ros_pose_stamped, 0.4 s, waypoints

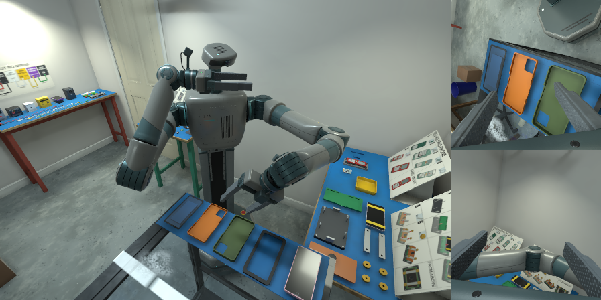R 372 70 481, 12 99 -7, 99 -12 4, 128. L 595 -7 132, -36 -47 -81, 17 82 -55, 94. Base. Camera 1091 -116 688, -83 12 -55, 16 99 -2
right_pose: {position: {x: 0.3723, y: 0.0696, z: 0.4813}, orientation: {x: -0.539, y: -0.495, z: -0.520, w: 0.440}}
right_gripper: {position: 0.1280}
left_pose: {position: {x: 0.5948, y: -0.0068, z: 0.1319}, orientation: {x: -0.135, y: -0.941, z: 0.272, w: 0.150}}
left_gripper: {position: 0.0940}
base: {forward: 0.0000, left: 0.0000, turn_left: 0.000}

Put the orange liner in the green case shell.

right_pose: {position: {x: 0.3715, y: 0.0680, z: 0.4815}, orientation: {x: -0.539, y: -0.495, z: -0.520, w: 0.440}}
left_pose: {position: {x: 0.5688, y: -0.0978, z: 0.0816}, orientation: {x: -0.318, y: -0.947, z: 0.033, w: 0.022}}
base: {forward: -0.0001, left: 0.0000, turn_left: 0.000}
